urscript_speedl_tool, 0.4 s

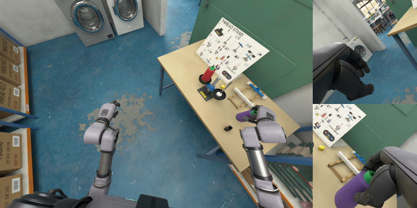R 552 583 189, 21 95 23, 62 -31 72, 43, tips 15 17 124, 23 74 125, 5 76 125, -12 42 57, -28 39 52. L -248 619 233, 1 90 43, -10 43 -90, 25, tips 15 -27 124, 22 -67 125, 5 -67 125, -11 -40 66, -27 -38 59. Base. Head 9 67. Camera 738, 0 92 40, 100 0 0

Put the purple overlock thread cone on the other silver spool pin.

speedl(in_tool([0.084, 0.061, -0.090, 0.00, -0.02, -0.01]), a=5) # right
rq_move(180) # right
set_thumb([0.000, 0.000, 0.000]) # right
set_index([0.000, 0.000, 0.000]) # right
set_middle([0.000, 0.000, 0.000]) # right
set_ring([-0.001, 0.004, -0.004]) # right
set_little([0.000, 0.000, 0.000]) # right
speedl(in_tool([0.000, 0.000, 0.000, 0.00, 0.00, 0.00]), a=5) # left
rq_move(190) # left
set_thumb([0.000, 0.000, 0.000]) # left
set_index([0.000, 0.000, 0.000]) # left
set_middle([0.000, 0.000, 0.000]) # left
set_ring([0.000, 0.000, 0.000]) # left
set_little([0.000, 0.000, 0.000]) # left
set_base([0.000, 0.000, 0.000])
set_head([0.00, 0.00])
